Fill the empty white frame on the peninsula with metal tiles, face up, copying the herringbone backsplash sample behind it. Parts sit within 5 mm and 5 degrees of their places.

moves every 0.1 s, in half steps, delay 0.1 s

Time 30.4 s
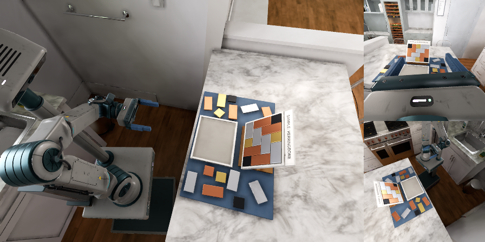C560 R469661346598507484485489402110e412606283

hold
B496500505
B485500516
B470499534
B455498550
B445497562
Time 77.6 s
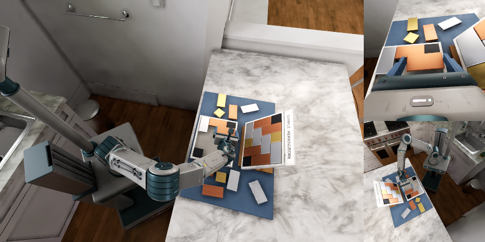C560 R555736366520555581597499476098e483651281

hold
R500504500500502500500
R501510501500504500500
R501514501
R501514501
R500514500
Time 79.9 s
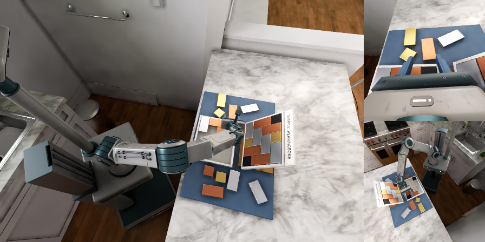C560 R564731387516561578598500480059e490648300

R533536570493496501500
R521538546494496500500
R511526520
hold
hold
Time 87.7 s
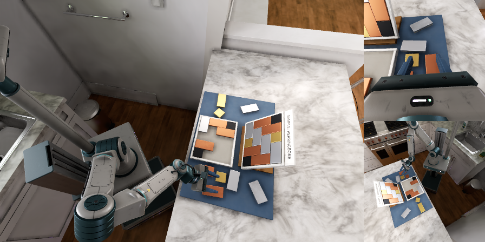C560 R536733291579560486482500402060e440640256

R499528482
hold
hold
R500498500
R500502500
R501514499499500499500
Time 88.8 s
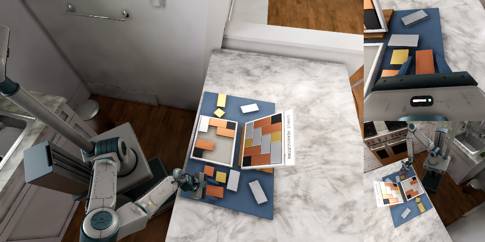C560 R536742287579559486483500401060e440652247

R500500500
R500500500500500500477
hold
R500500500
hold
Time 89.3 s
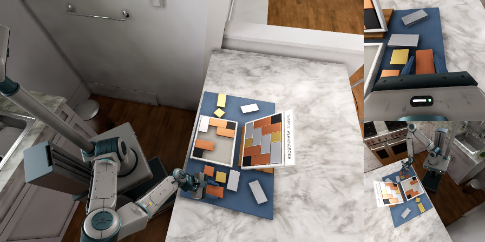C560 R536742287579559486483500401048e440652247

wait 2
R499478501
R500456506
R499442531500502500500
R503446561
R505460586500504500500
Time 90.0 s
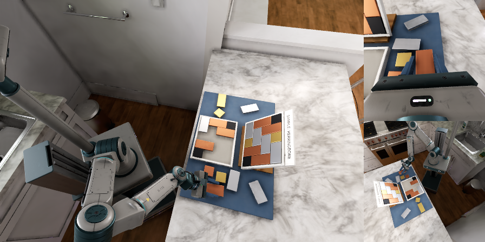C560 R535734290579559486482500402048e440642255

R506476596500506500500
R504490601500506500500
R506498602500504500500
R506506602500504500500
R506514596500506500500
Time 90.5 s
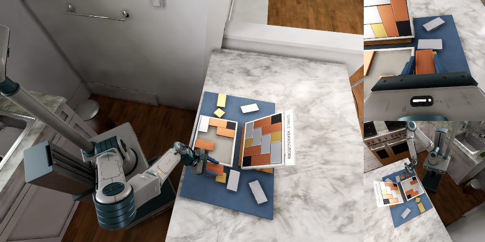C560 R537730316579559482478500402048e460639268

R504524576
R503528552500502500500
R501520524
hold
hold
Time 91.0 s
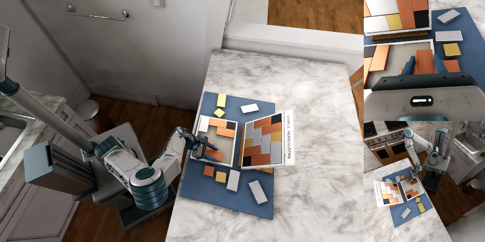C560 R538735330578559480475500403048e474645276

hold
hold
R500504500
R501510501
R503514500
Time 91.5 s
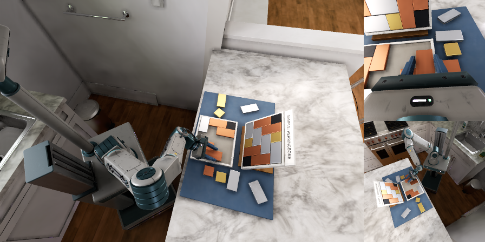C560 R538735330578559480475500403048e474646276

R503516500
R499516499
R499514501
R499510501
R500504500500502500510
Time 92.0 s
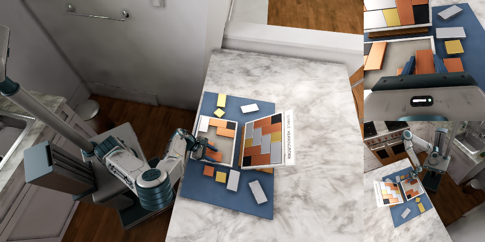C560 R538739330578559480475500403048e477648275

R499502499500502500508
R500500500
hold
hold
hold
R502480496
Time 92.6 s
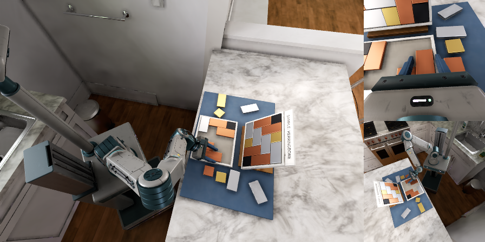C560 R538740330578559480475500403056e478649276

R506462489500500500540
R518456464499502499540
R534466437499504499540
R545480419500506497518
R548492414500506497500
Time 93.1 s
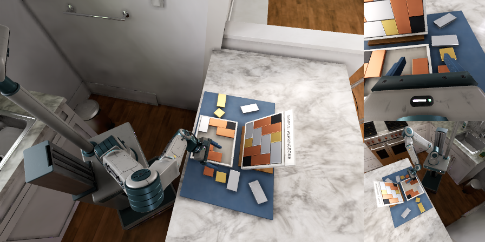C560 R543732321578558478473500404110e467642271

R547508416500506497500
R546518421500506497500
R534530437
R522530460499502499500
R509522483
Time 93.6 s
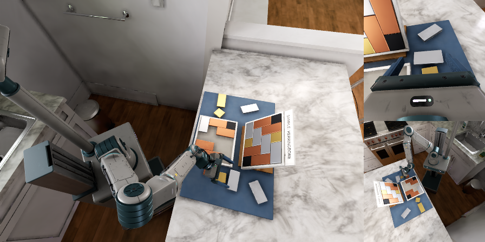C560 R553735303578557474469501405110e464647264

hold
hold
hold
R500500500
hold
R509508497
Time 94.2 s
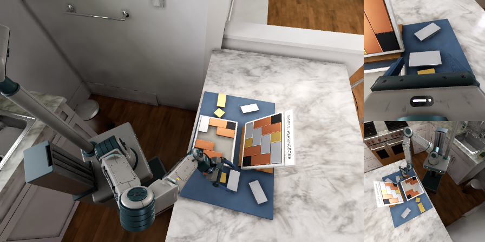C560 R554738301578557474468500405110e465650262

R523522492
R527528491
R519522493
R507510499
hold
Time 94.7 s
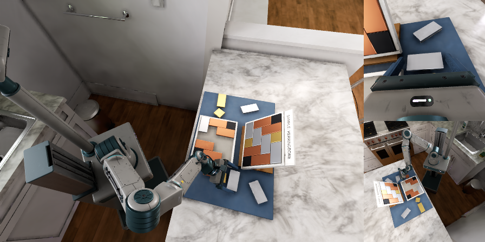C560 R559742299578557474468500405110e468654261

hold
R500500500500500500477
hold
hold
hold
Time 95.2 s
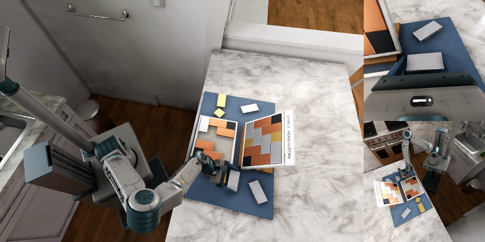C560 R559742299578557474468500405098e469655261

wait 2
R500478500
R497456506
R494444531500498500500
R490448562500496500500
R491464586499494499500
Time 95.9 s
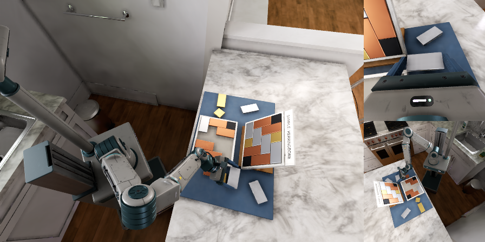C560 R558734303578557475469500405098e466649264

R489482596500494500500
R487498600500494500500
R489508596500494500500
R489518579
R493524554500496500500
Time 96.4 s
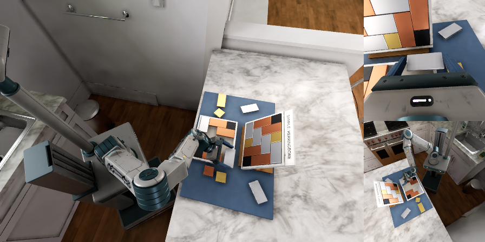C560 R555733329580557479474500403098e477647277

R496518525
R498508507
hold
hold
R500504500
R500508500
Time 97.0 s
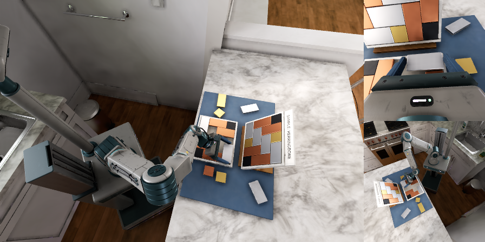C560 R554735332580557480475500403098e480650279

R500514500
R500516500
R500516500
R500514500
R500508500
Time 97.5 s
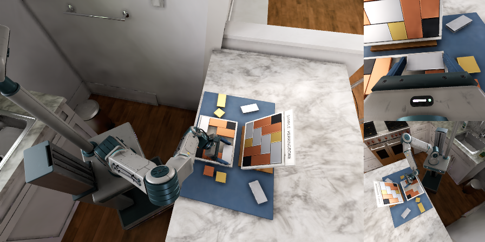C560 R554739332580557480475500403098e483653279

R500504500500500500510
R500500500500500500508
hold
R500500500
hold
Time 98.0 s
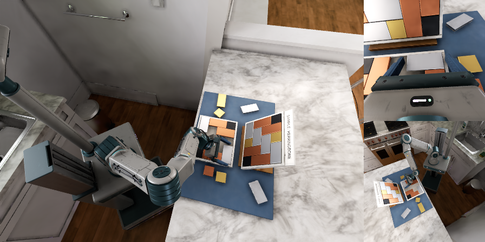C560 R554740332580557480475500403108e483653279

hold
hold
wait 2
R501480504
R504460516500498500460
R513452546500492500460
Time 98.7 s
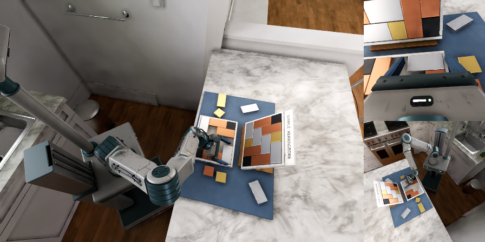C560 R555736334580557480476500403105e481650280

R523462577500488500460
R533474596500486500486
R534482600500484500500
R536488599500484500500
R540492597500484500500
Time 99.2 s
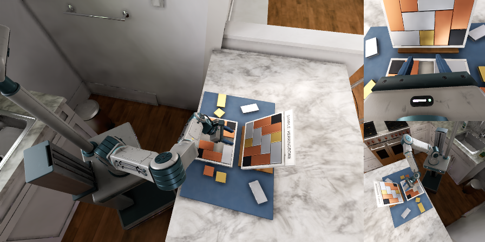C560 R561729354582557489486500401059e486649289

R543496597500484500500
R546498597501482499500
R547500596501482499500
R550506593500482500500
R553510591500482500500
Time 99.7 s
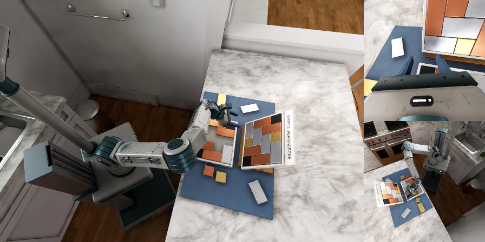C560 R573729379582557501501500400059e495655303

R554514589500482500500
R557520586501482499500
R557526581501482499500
R546534561500486500500
R530534538500490500500
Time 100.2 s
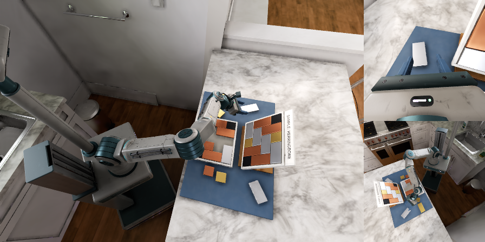C560 R588735402581557514517500401059e504669320

R514524517
hold
R500500500
hold
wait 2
R517514503
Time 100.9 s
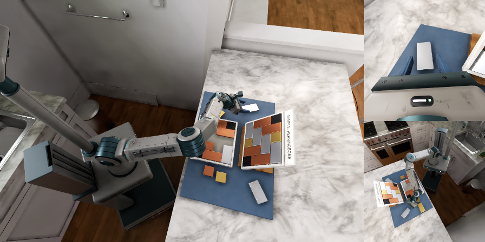C560 R589738404581557516519500402059e505672322

R530528505
R527530505
R513516502
hold
R500502500
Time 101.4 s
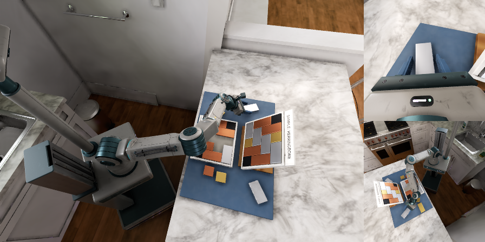C560 R594743405581557516519500402059e507676325

R500502500501498499477
hold
R500500500500500500500
R500500500
hold
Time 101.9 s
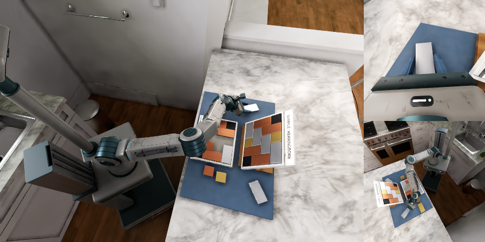C560 R594743405581556516520500402048e507677324

hold
R500476500
R496452496500498500500
R475440482500486500500
R453446465500474500500
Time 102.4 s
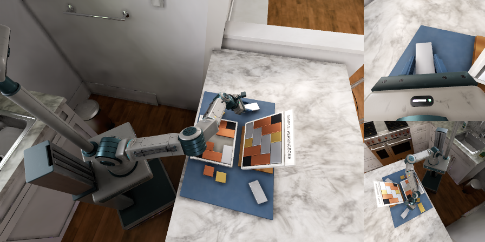C560 R594739405581557517520500402048e506674324

R438460452500466500500
R431474450500464500500
R429486451500462500500
R431490450500462500500
R429492449500460500500
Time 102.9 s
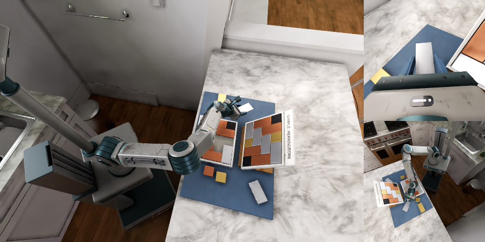C560 R579730394573557538546500411048e498661301

R428494450500460500500
R428498450500462500500
R428498450500462500500
R428502450500460500500
R429504449500460500500
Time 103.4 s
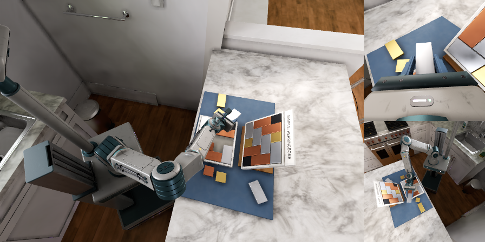C560 R559729380555557561575499434048e482652279

R429506449501462501500
R429508449501462501500
R428514450500460500500
R431520450500462500500e469482485
R445526459500470500500
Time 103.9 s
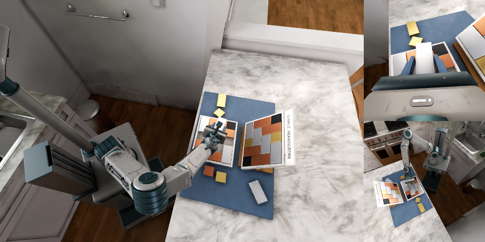C560 R543731368534557575591499459048e473647272

R461526471500478500500
R479520484500486500500
hold
hold
hold
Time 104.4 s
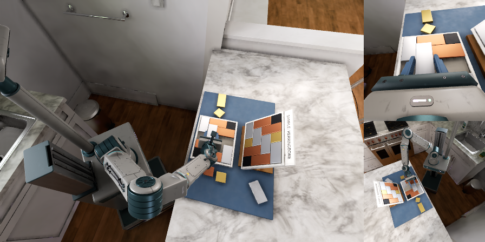C560 R535736361521557579597499476048e471647270

R499506501
R499510501
R500514500
R501516499
R500516500
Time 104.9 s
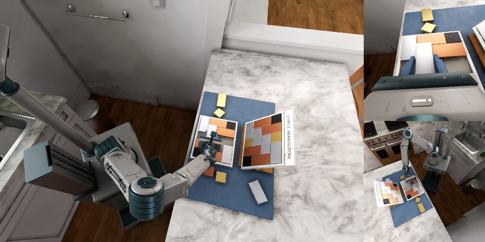C560 R534738362520557579597499476048e472649269

R500514500
R500510500
R500504500501500501510
R500502500500500500508
hold
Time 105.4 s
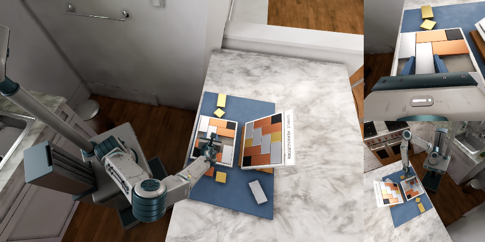C560 R535741362520557580597500476058e473651268

R500500500500500500500
hold
hold
R499476501500502500500
R501454507500504500504
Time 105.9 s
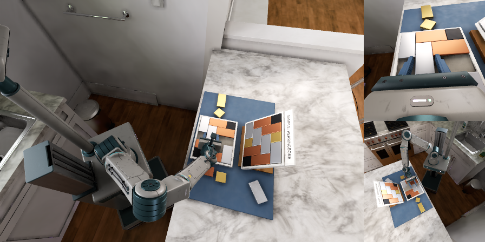C560 R535740362521557580597500475056e472650269

R512446533500514500500
R522452561500526500500
R529468577500534500500
R528482579500536500500
R529496577500536500500
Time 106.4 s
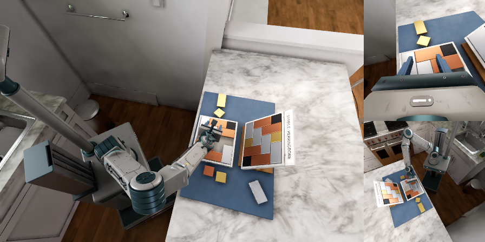C560 R539729374535557574590499457060e472646273

R529506577500536500500
R529516577500538500500
R529526574500536500500
R524536557499528499500
R516540537500518497500
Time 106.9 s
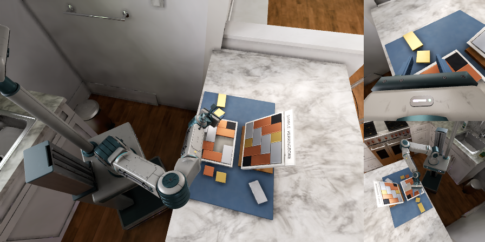C560 R547734395557557559572500430060e493669280

R507526516
R501510504
hold
hold
R512516510500502500500
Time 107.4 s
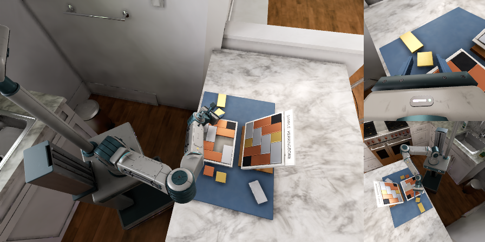C560 R548738397560556557569500428060e496675282

R524530519
R519530517e516514526
R510516507e507496516
R501504501
hold
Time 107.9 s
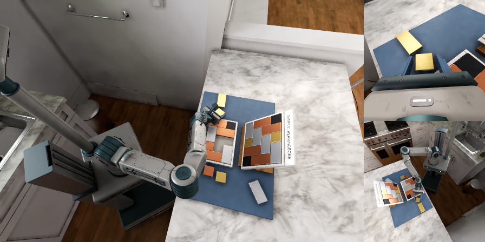C560 R551743400560556556568499427060e498677286

hold
R499498499499500501477
hold
R500500500500500500500
hold
